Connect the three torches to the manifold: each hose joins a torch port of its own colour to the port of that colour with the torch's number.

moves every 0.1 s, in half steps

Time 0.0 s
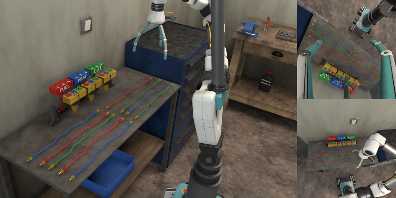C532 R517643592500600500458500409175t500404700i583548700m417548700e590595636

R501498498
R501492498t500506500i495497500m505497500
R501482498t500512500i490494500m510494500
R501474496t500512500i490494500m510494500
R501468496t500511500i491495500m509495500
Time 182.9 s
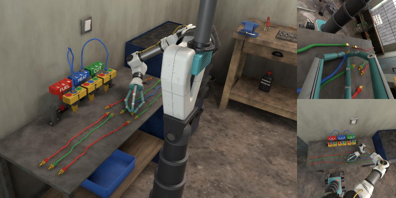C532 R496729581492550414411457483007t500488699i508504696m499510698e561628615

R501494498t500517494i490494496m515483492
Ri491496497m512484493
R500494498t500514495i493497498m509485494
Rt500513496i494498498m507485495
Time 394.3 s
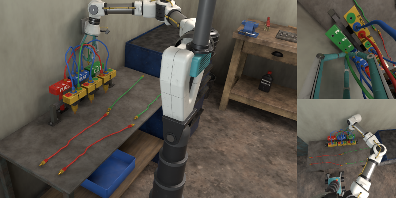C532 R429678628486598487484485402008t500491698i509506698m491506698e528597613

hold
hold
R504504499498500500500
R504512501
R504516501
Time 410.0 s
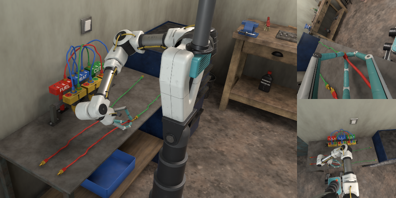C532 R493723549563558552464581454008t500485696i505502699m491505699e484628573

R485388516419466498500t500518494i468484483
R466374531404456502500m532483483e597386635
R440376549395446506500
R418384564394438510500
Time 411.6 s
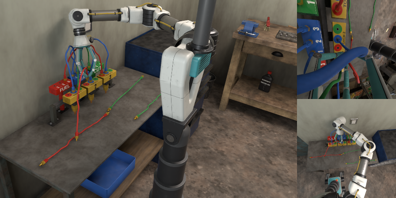C532 R434681586520593471549464421008t500485696i505502699m491505699e512603605

R480526521
hold
R500506500500500502500
R501502498
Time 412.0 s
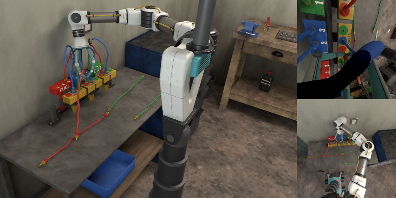C532 R432684587519594470551465422008t500485697i505502699m490505699e510605604

hold
hold
hold
R502506500495500497500
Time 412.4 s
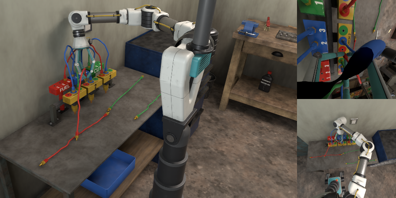C532 R432684587518594471551465421008t500485697i505502699m490505699e511605604

R504512501493500496500
R504516501493500496500
R502516501
R501512498
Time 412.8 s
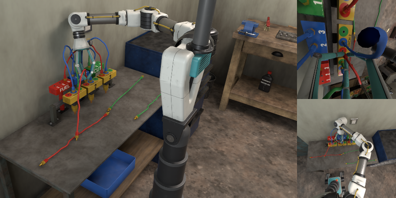C532 R433686588520593468551463422008t500485697i505502699m490505699e510607604

hold
hold
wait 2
R503500495
R505502495
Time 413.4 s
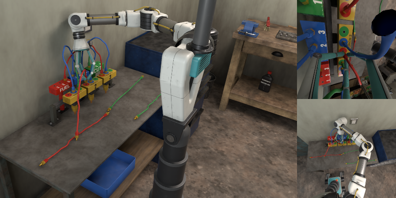C532 R433686588520593468551463422008t500485697i505502699m490505699e510607604

R505506495
R505512495
R503518495
R501522496
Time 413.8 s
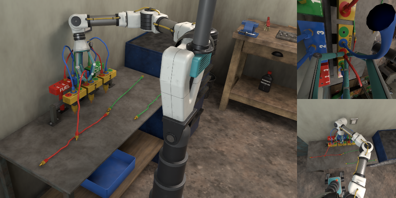C532 R433688588520593468551462422008t500485697i505503699m490505699e510608604

hold
R501514496
hold
hold
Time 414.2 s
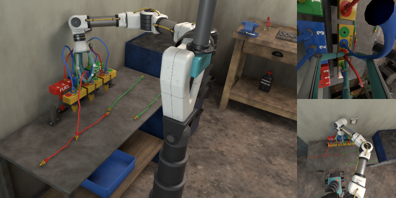C532 R433689588520593468551462422008t500486697i505503699m491505699e510609604

hold
hold
R501504494512500506500i470483483m531482484
R502500491524500513500t500512497i481489490m521488490e529484520
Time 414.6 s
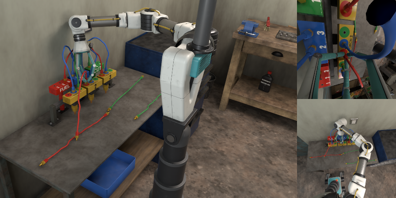C532 R433689588518594471551465421008t500486697i505503699m490506699e510609604

R502498489534500521500t500503501i499499498m505497498e546476528
R504496489538500524500t500498503i508505501m496502501
R504496489541500525500t500497502i509505501m495502501
R501494487538500524500i509505501m495502500
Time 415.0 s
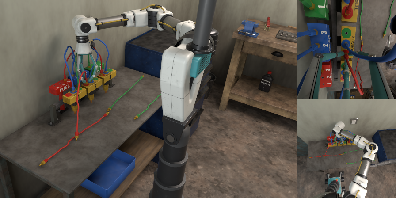C532 R433689589506599491554489416020t500483699i513508699m486509700e518605608

R501492487529498518500i504502500
Ri500499500
Rt500501500i499499500
R499496494502500501500i499499500
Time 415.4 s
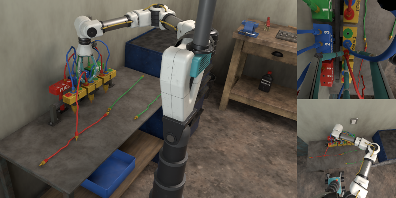C532 R432689588500600500555500416021t500483700i515508699m485508699e521604610

R501498496
hold
Rt500503500i498499500m501500500
R501496494t500505500i496498500m504498500
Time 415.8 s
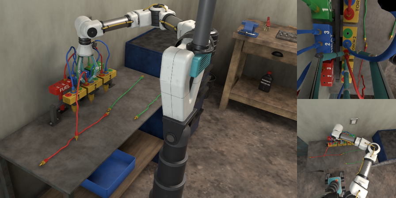C532 R432689588500600500554500416018t500486700i514508699m486508699e521604610

Rt500505500i496498500
Rt500504500i496498500m500501500
R501500496t500503499i497498499m504498499
R501498496t500512496i485491494m516491494
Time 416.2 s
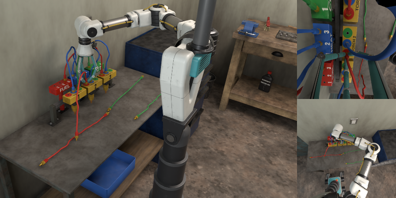C532 R432689588500600499554500416012t500490699i511506700m487507700e521604610

Rt500521491i474485487m528484487
Rt500525489i468482483m533482483
Ri469483484m531482484
Rt500523490i470483484
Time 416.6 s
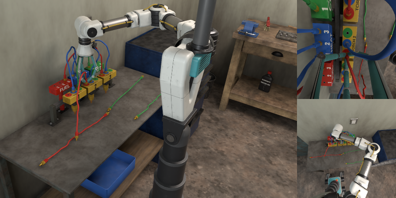C532 R432689588500600499554500416008t500492698i509505699m489506699e521604610

Rm531482484
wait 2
R500496500
R500496502
R500502502
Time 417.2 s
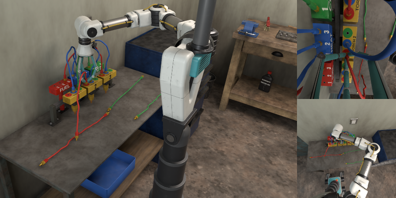C532 R432689588500600499554500416008t500492698i509505699m489506699e521604610

R500510502
R500520500t500523490i469482484m532481484
R500528500t500524490i469481483m533481483
R500534500t500524489i468481483m534480482
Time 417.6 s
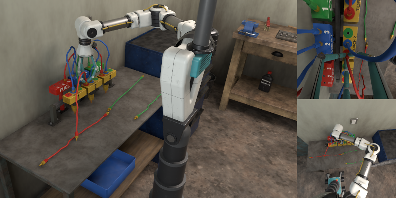C532 R432690588499600499554500416007t500493698i509506698m489506699e521605610

R500538500
R502538500t500526488i467480482m535480481
R502534500t500528487i464478479m539478478
R502526500t500530486i461476478m541476476
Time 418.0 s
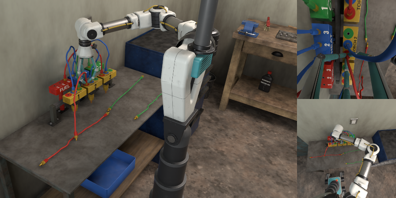C532 R432691589499600500554500416006t500494697i508506697m490507698e520606610

R501512498t500530486i461476477m541475476
R501506496
R503502495t500530485m542475475
R503500495i460476476
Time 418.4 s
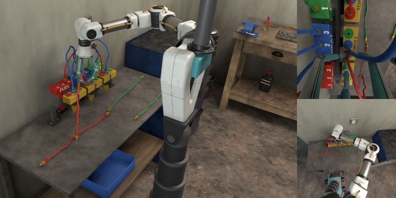C532 R432691589500600500554500416006t500494697i508506698m490507698e520606610

hold
hold
R501498496
R501496496
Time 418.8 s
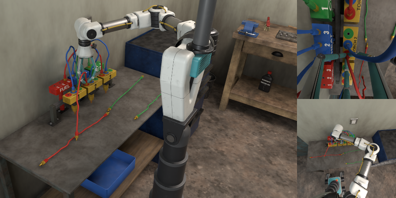C532 R432691589500600500554500416006t500494697i508506698m490507699e520605610

R501494496
hold
Rt500530486i461476476m541476476
hold
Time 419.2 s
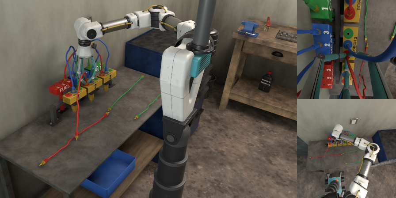C532 R432691589500600500554500416006t500494697i508506698m490507699e521605610

hold
hold
Ri461477477m541476476
R499494496
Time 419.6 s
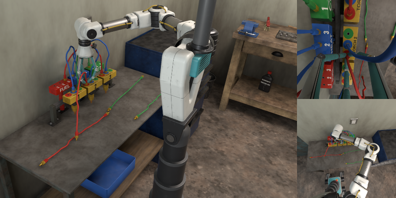C532 R432691589500600500554500416007t500494697i509506699m490507699e521605610

hold
Rt500529486i461477477m540476476
hold
Ri462477477m540477477
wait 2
Rt500525488i466479480m535479480
R499496496t500506496i485490492m516490491
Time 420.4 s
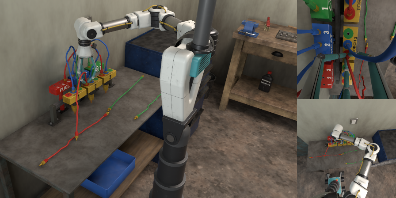C532 R432691589500600500554500416007t500493697i509506699m489506699e520605610

Rt500485501i508504499m493504499
R500494498502500501500t500477503i517509501m485509501
R501492498506498509500t500476503i518511502m483511502
R507492494510494516500t500490501i511507501m484509501e530494514
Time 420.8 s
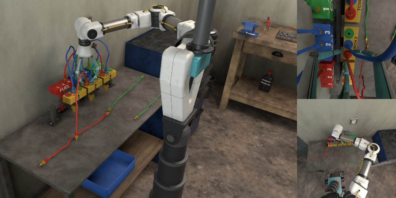C532 R431690589499600501555501416042t500470700i524514699m478514699e521605610

R510490491519490528500t500499500i503502500m489505500
R513482487525486537500i499499500
R524462470531484546500
R535442449531484546500
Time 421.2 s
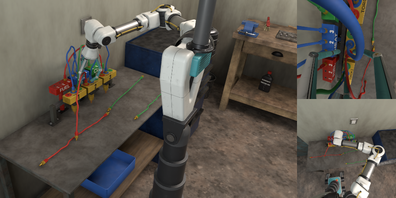C532 R432687588477596514558525422052t500469700i526515699m468518699e530605614

R544428418522488534500m502499500
R549424392m505497500
R548420380499500502500m505497500
R546416378492508492500t500502500i498499500m502499500
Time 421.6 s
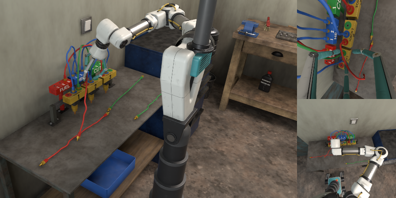C532 R439675573466592519557536426049t500469700i526515699m472516699e535603615

R544408381485516487500t500501500i500501500m502499500
R540408382480524484500i501501500e448436479
R524426375470542486500
R504452368460558489500
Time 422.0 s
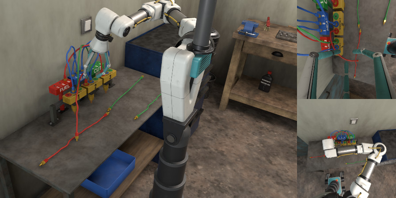C532 R445662553475596512547523415048t500470700i526516699m474515699e526595612

R482484360455574492500
R465510360451582493500
R457530360449588493500
R452546365449592491500
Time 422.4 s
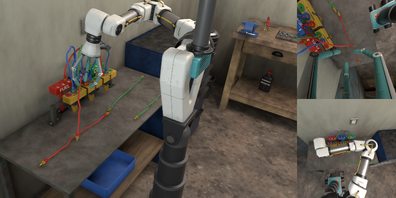C532 R440664531481598496505497400048t500470700i526516699m474515699e512596605

R457568379448596488500e447570467
R462590400449596483500
R478614439453586482500
R492632481461572484500
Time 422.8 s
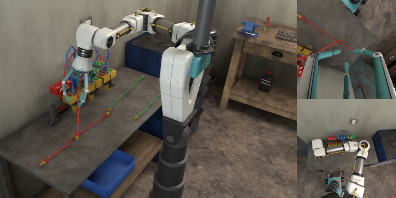C532 R435678515484596479456474414048t500470700i526516699m474515699e505608600

R501644514471554488500
R501644529479538490500
R497636531
R492620529e529560499
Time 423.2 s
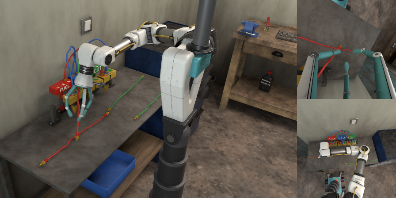C532 R434701519484595472438468429048t500470700i526516699m474515699e512624602

R491598523e518544496
R491576516e511532495
R496548509e508520498
hold
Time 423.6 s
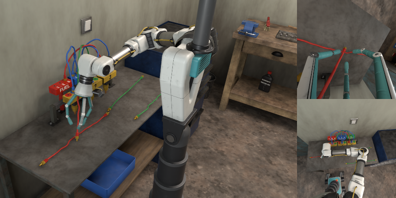C532 R433713522484594471437468429048t500470700i526516699m474515699e514630601

hold
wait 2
R500498498
hold
R501510496499496504500
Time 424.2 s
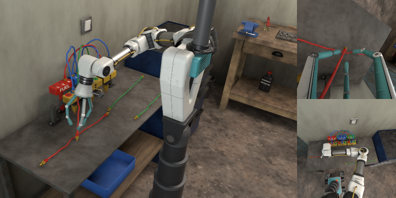C532 R433713522484594472438468429048t500470700i526516699m474515699e514630601

R503528493496486509500
R504548493495480514500
R504556491495480514500
R502552491496484511500
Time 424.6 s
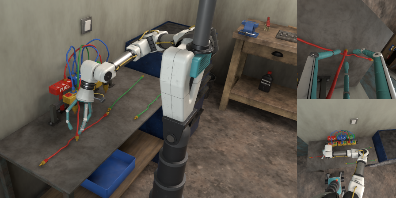C532 R433720521481593468447462424048t500470700i526516699m474515699e516634601

R498542492
R497528495499494504500
hold
R501506496
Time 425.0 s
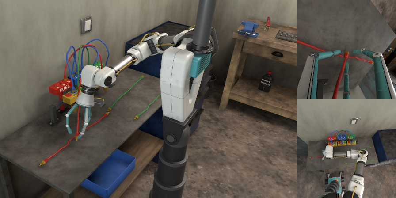C532 R433725520480592466450460423048t500470700i526516699m474515699e517637600

hold
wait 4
R500500498
R500500500
hold
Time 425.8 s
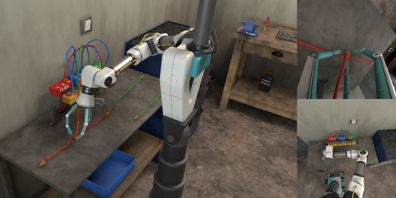C532 R433725520480592466450460423048t500470700i526516699m474515699e517638600

hold
R501500498t500503500i498499500m502499500
Rt500509500i493496500m507496500
Rt500512500i490494500m510494500
Rt500513500i490494500m510494500
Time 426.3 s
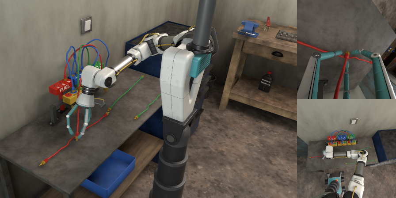C532 R433725520480592466450460423032t500479700i520512699m480511699e517638600

R501496498t500512500i490494500m510494500
Rt500506500i491495500m504498500
R500494498t500504500i496497500m504498500
R500496498t500505498i496498498m505497498
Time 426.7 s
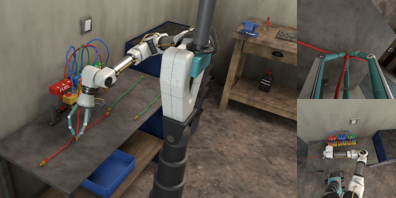C532 R433725520480592466450460423012t500489700i511507700m488507700e517638600

Rt500512495i488493494m515492494
Rt500516493i481489491m520489491
Rm520488491
Ri481488491
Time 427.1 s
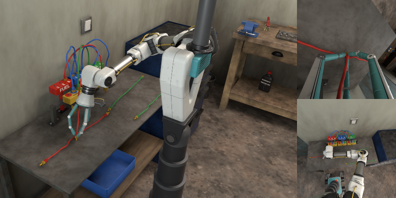C532 R433725520480592466450460423009t500492698i510507699m490507699e517638600

R501496498m520487491
R502482500501504498500
R501462504501510496500
R502436510502518491500
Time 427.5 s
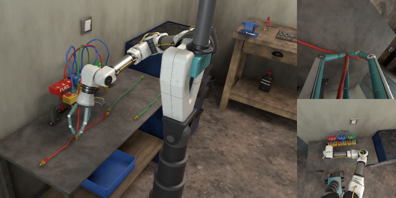C532 R433723521480592467449461424008t500492698i510506699m490506699e517637601

R504412516503526487500e493450516
R505386523505534485500
R510366533504544481500
R514354542504550481500
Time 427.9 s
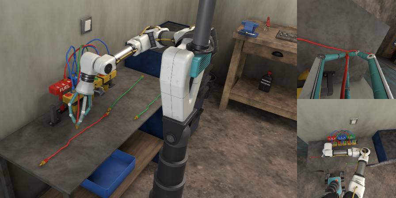C532 R433708525482594471434467433008t500492698i510506699m490506699e517628603

R518348549502556481500
R521346553502558481500e519414528
R521346555502560483500e520410526
R521348557502562483500t500515494m520489491e522408524
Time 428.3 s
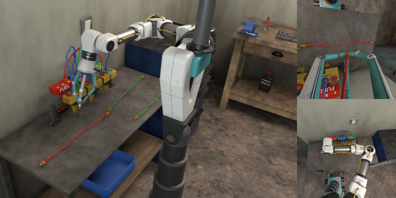C532 R436684534483596478413475457008t500492698i510506699m490506699e519615608

R521348557503564485500
R522350559501564485500
R522350561501564487500
R519352563500564490500
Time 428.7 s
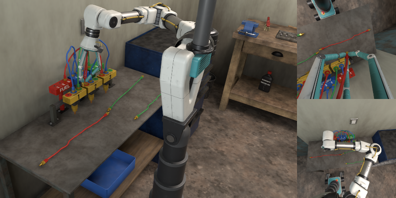C532 R439661544484597484402482489008t500492698i510506699m490507699e523602611

R516352568500566492500
R508358576501566496500e537422508
R495368585500564500500
R468392594499558504500
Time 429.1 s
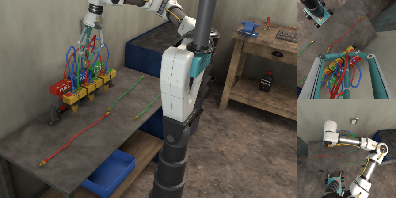C532 R441641555482598490403485520008t500492698i510506699m490507699e528590612

R439420598498550509500
R400450583502540508500
R370472561507532504500
R350490533510526498500t500516494i479488491m521487491e385480440
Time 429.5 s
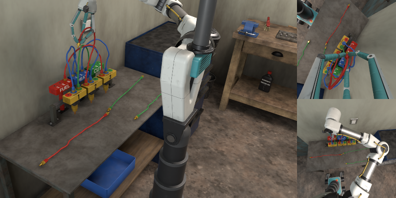C532 R428628571477597495414482547008t500492698i510506699m490507699e523586610

R344508516513522493500t500518493i476486489m524485489e371480423
R357544505516518488500t500520492i474484487m527484487
R381580501519514483500t500521491i473483486m528483486
R416618499520510479500
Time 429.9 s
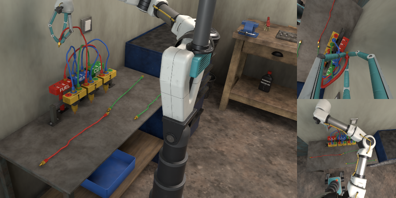C532 R405633574483599503418484555008t500492698i510506699m490506699e503584597

R448642498517506476500
R475656498514504474500e436562447
R489656498513502474500t500518493i477486489m524486488e445564451
R498646500511502479500t500514495i481488492m520489491e457560459
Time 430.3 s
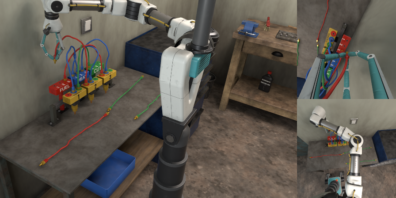C532 R399657575498599512418491557008t500492698i510506699m490506699e491592587

R503632505510500483500
R509606512
R514580517505500495500
R511548514
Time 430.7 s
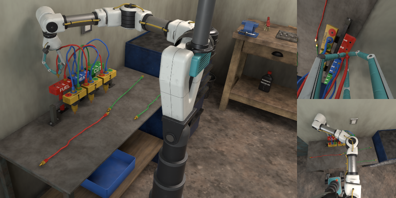C532 R400676577505599516418495557008t500492698i510506699m490507699e487601584

hold
hold
hold
hold
